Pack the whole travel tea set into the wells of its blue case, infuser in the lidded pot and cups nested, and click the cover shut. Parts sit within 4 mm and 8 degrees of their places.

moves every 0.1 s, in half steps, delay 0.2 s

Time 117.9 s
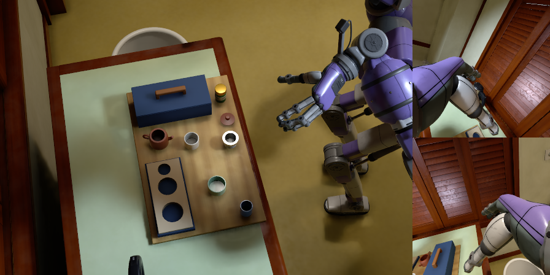C561 R503828570464564432407477528096t515488623i521606624m504606625r487607622e578857636 L539791434409542500506515599096t515512623i521394624m504394625r487393622e620813405

hold
B500501500
B500504500
B499509500
B499514500
B499518500
B498522500
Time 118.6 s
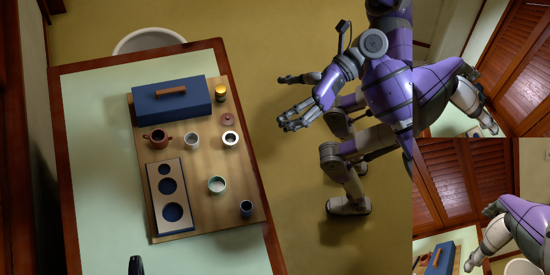C561 R503828569464564432407477528096t515488623i521606624m504606625r487607622e578857635 L539791432409542499506515599096t515512623i521394624m504394625r487393622e620813404

B498526500
B498530500
B498532500
B497535500
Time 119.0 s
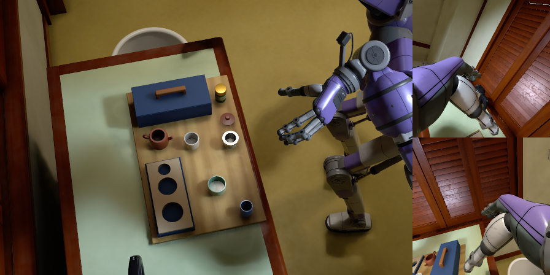C561 R503828560464564432407477528096t515488623i521606624m504606625r487607622e578857626 L539791424409542499506515599096t515512623i521394624m504394625r487393622e620813395

B497537500
B497539500
B497540500
B497540500
